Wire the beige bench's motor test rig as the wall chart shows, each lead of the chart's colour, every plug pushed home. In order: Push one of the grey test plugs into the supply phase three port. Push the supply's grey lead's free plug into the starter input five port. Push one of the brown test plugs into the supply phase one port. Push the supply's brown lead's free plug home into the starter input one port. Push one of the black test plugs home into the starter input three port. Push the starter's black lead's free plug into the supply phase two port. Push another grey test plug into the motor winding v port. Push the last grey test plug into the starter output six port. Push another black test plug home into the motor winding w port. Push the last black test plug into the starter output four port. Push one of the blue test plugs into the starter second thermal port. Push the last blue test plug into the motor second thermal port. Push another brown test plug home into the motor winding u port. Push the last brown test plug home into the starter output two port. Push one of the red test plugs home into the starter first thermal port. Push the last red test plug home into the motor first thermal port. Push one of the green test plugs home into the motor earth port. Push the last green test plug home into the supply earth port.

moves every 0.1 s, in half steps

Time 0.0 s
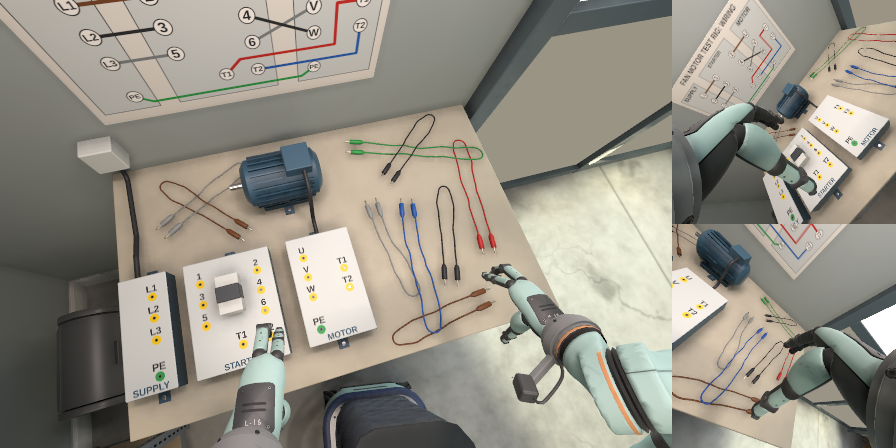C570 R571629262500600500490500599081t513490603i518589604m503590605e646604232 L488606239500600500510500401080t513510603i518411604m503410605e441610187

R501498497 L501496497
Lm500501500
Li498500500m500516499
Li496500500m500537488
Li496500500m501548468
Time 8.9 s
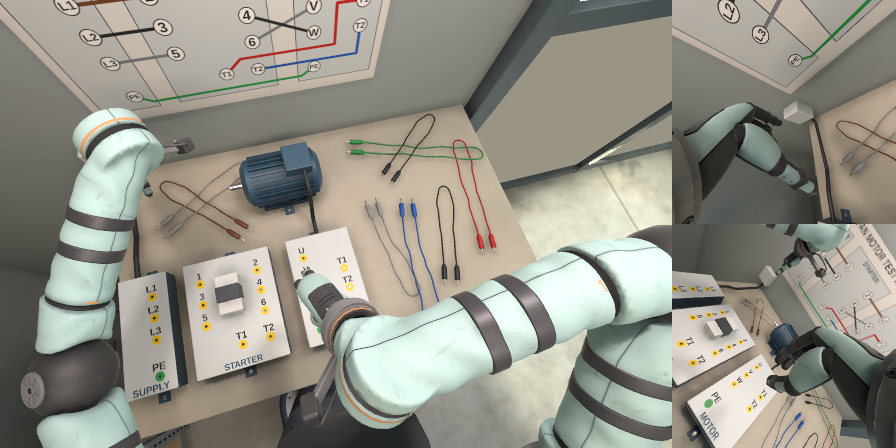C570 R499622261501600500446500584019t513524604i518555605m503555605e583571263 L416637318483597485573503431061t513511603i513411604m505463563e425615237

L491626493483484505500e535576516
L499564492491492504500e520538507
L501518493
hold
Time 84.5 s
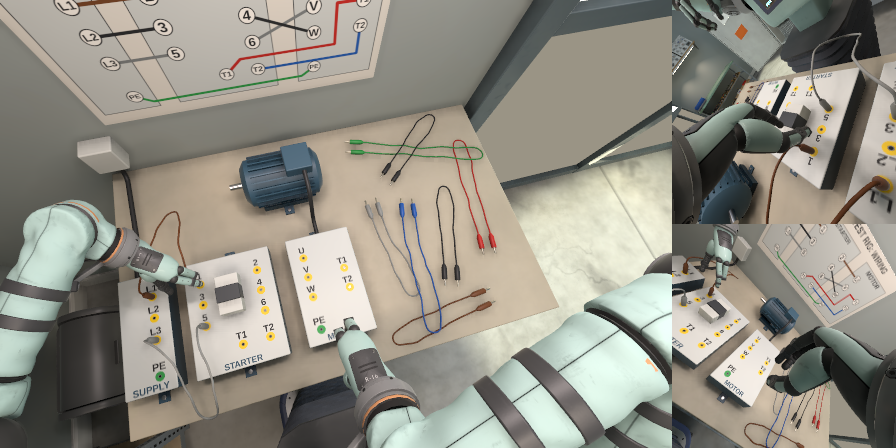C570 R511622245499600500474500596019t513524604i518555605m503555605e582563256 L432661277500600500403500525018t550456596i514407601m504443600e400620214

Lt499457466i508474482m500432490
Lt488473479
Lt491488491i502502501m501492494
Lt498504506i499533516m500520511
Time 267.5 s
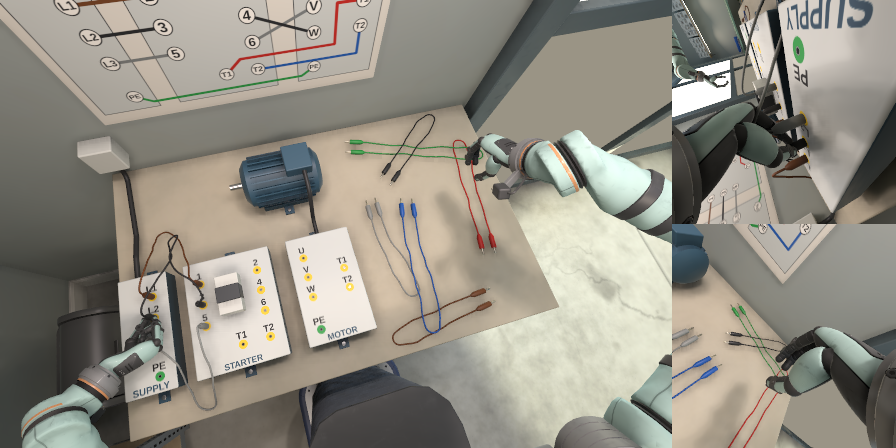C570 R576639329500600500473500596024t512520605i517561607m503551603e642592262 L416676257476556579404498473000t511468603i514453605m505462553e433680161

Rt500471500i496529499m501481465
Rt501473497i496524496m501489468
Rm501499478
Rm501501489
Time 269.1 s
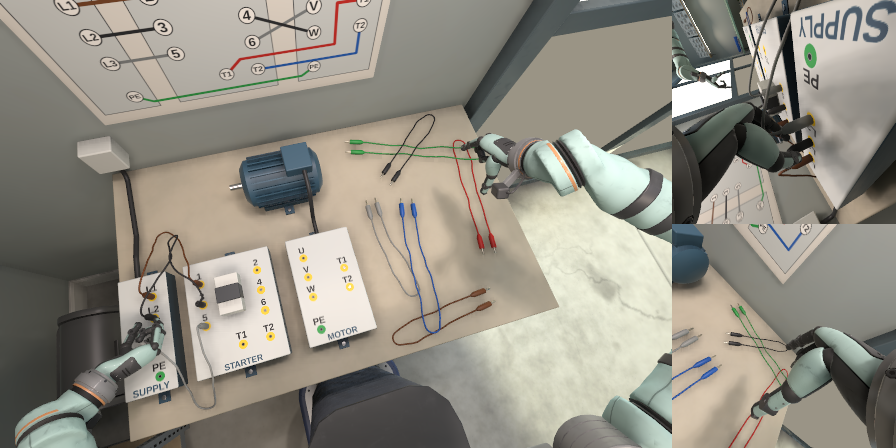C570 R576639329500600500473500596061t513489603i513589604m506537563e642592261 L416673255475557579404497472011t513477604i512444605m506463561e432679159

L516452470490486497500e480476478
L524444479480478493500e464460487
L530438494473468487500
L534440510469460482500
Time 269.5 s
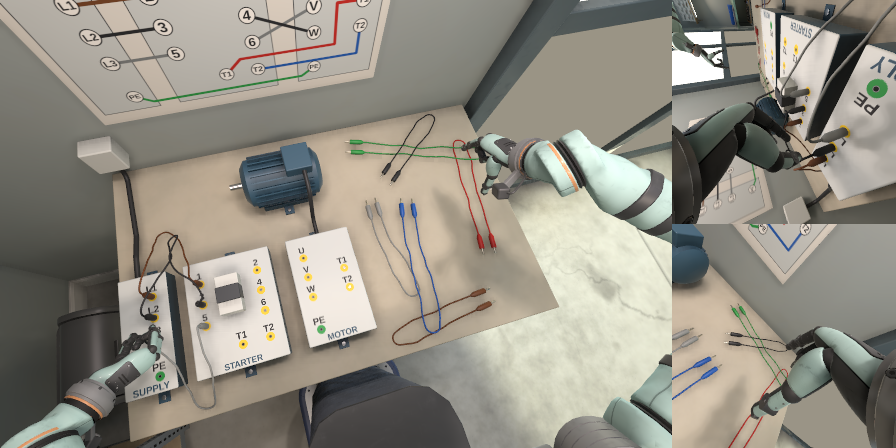C570 R576639329500600500473500596061t513489603i513589604m506537563e642592261 L421661251465571562412497453010t513477604i513445606m506463562e424669155

L541446520469458478500
L546456527470458473500
L550468532472458473500e448404558
L551476531475456469500e463414563
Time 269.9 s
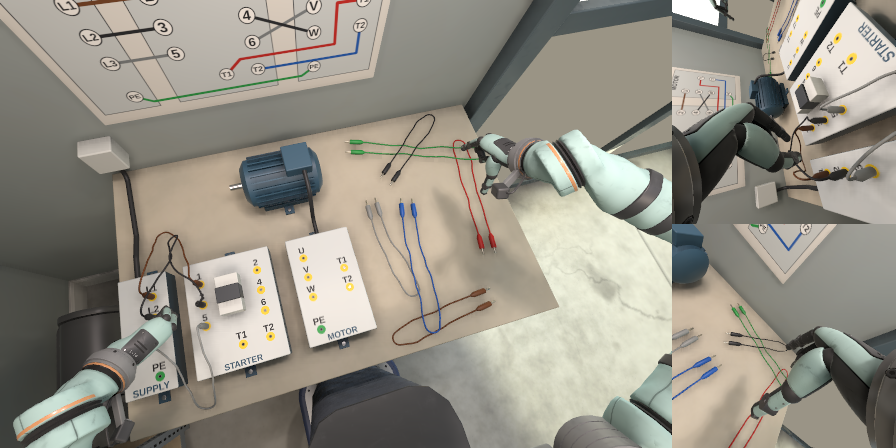C570 R576639329500600500473500596061t513489603i513589604m506537563e642592262 L431654257465588531431498427010t513477604i513445606m506463562e410647164

L551482531476456467500e475424564
L552488533479456465500e485442569
L555492534483458464500e494464570
L557494533486460465500e499482567
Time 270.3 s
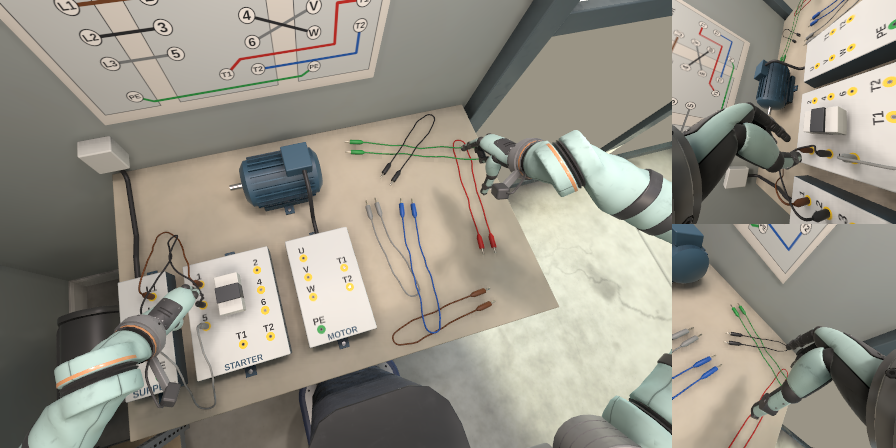C570 R576640329500600500473500596061t513489603i513589604m506537563e642593261 L443652264482598507459499409010t513477604i513445606m506463562e406633178

L557494533488462466500e508496566
L559496534492470471500
L563498533497482482500
L548498523501492491500
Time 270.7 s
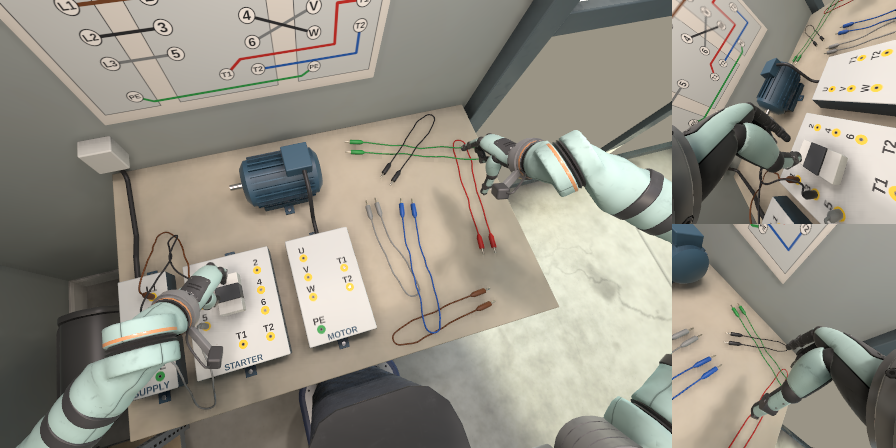C570 R576639329500600500473500596061t513489603i513589604m506537563e642592261 L457652271499600500477499403010t513477604i513445606m506463562e408633193

L522496511501498497500
hold
hold
hold
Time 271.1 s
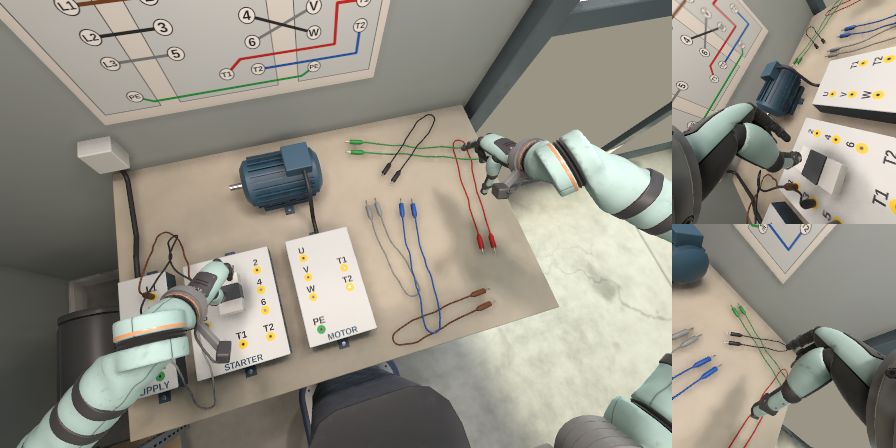C570 R576639329500600500473500596061t513489603i513589604m506537563e642592261 L458652272499600500478500403010t513477604i513445606m506463562e408633195

hold
hold
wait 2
R495498493497500503500
R485500489494502511500
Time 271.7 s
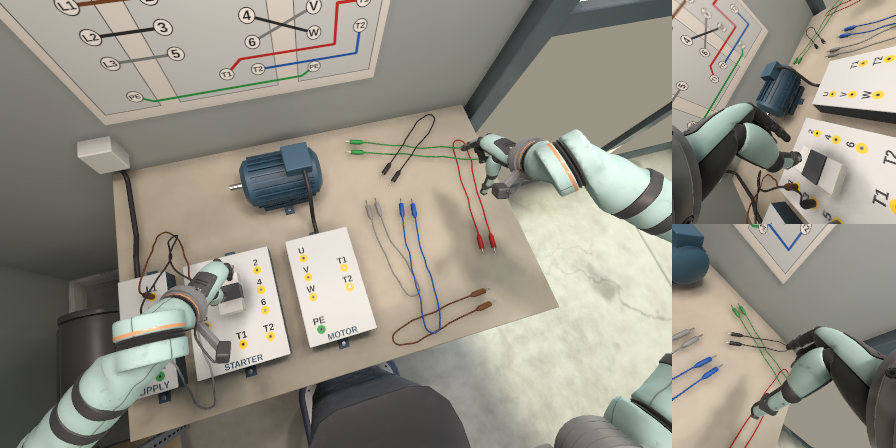C570 R576640329499600499473501596061t513489603i513589604m506537563e642592261 L458652272499600500477500403010t513477604i513445606m506463562e408633195

R471502482489504520500
R457502474481506527500e492502507
R445500466476510536500e492502507
R434496460469514545500e492502507
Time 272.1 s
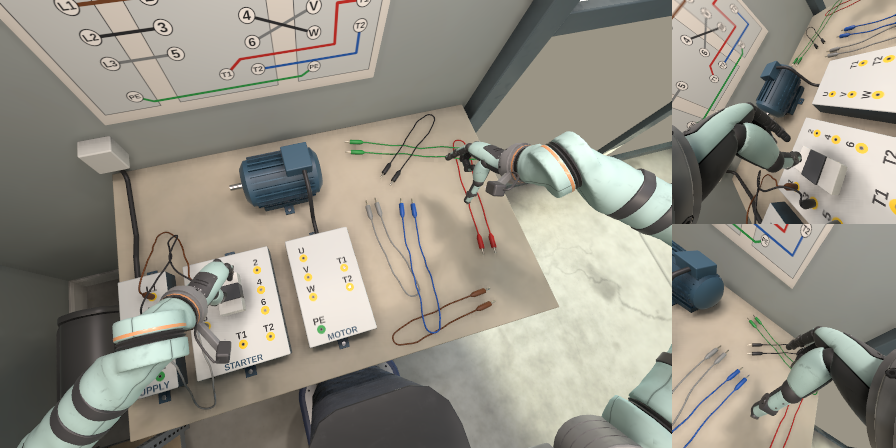C570 R566641324478597486477509597061t513489603i513589604m506537563e641593262 L458652272499600500477500403010t513477604i513445606m506463562e408633195

R427490454461518553500e490500508 L501496497
R419480451453522558500e493506509
R416468452444528564500e488508513
R417456456434532566500e490510513
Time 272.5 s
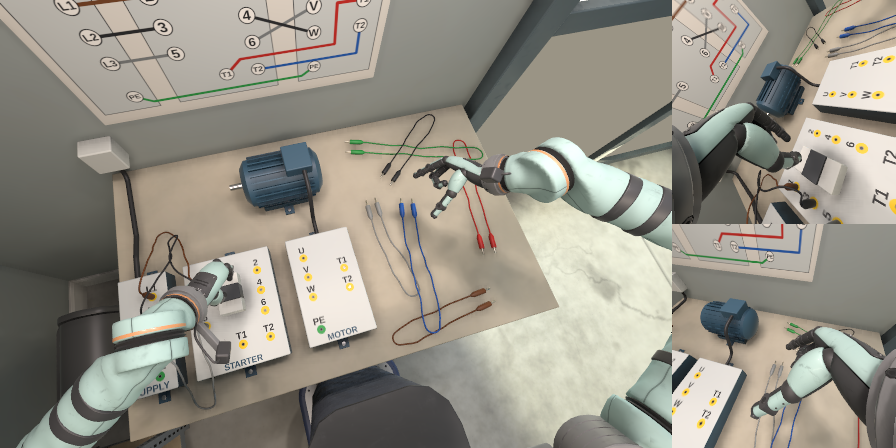C570 R547636313437569464485535593061t513489603i513589604m506537563e640593264 L458652272499600500477500403010t513477604i513445606m506463562e408633195

R420444463426538567500e486508514
R428436478418544568500e488510513
R439434493409548568500e488510513
R450436510401550564500e486510514
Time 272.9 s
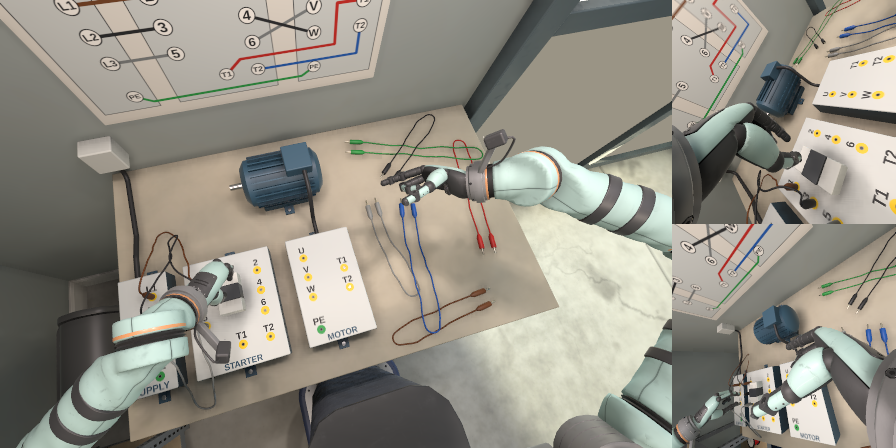C570 R530621308406504467482577561061t513489603i513589604m506536563e637595267 L458652272499600500477500403010t513477604i513445606m506463562e408633195

R463444526395552560500e485510515
R477462538391554555500e486512514
R488480546389556552500e488514513
R501502549387556546500e488516513
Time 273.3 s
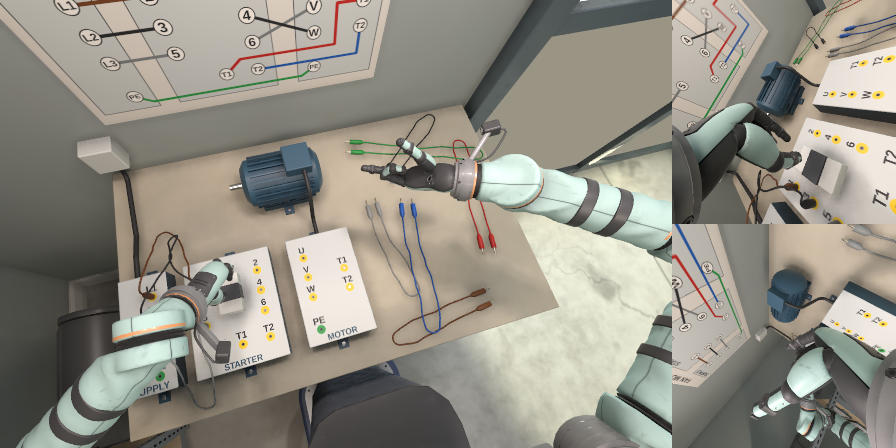C570 R524611318413459526457590500061t513489603i513589604m506536563e635596269 L458652272499600500477500403010t513477604i513445606m506463562e408633195

R506524547387554542500
R511544539390552537500
R513556527394548531500e487504510
R513564512400546524500e487506510
